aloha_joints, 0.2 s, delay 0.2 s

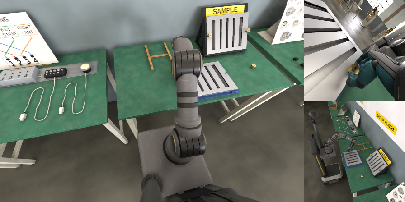R joints 4 41 -15 78 -7 95 154, 428 -148 40, 0 0 -100, -99 -17 0, 12, tips 14 22 91, 15 56 92, 5 37 53. Torso joints 467. Base. Camera 6 144 602, 49 -11 -87, -22 -98 0
[0.070, 0.722, -0.258, 1.356, -0.120, 1.663, 2.681, 0.15, 0.014, 0.022, 0.091, 0.015, 0.056, 0.092, 0.005, 0.037, 0.053, 0.467, 0.000, 0.000, 0.000]

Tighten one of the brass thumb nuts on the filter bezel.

[0.080, 0.736, -0.266, 1.333, -0.088, 1.686, 2.717, 0.00, 0.015, 0.030, 0.087, 0.016, 0.046, 0.087, 0.005, 0.037, 0.053, 0.467, 0.000, 0.000, 0.000]
